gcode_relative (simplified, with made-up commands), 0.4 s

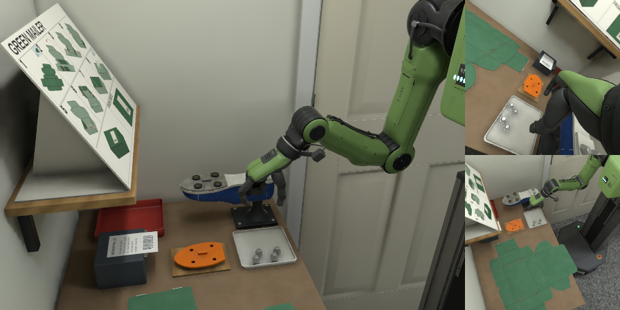R 449 -204 926, 1 -1 -100, 99 -17 1, 45, tips 15 4 125, 15 84 118, 6 44 74, -10 40 66. Base. Camera 775 568 1494, -27 -84 -46, -95 31 0

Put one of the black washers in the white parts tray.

G91 G1 X59.1 Y-53.0 Z25.7 A-2.1 B0.7 C-8.1 S26.7
M100 (thumb) 1.1 14.5 -17.8
M100 (index) 0.7 -7.9 -4.3
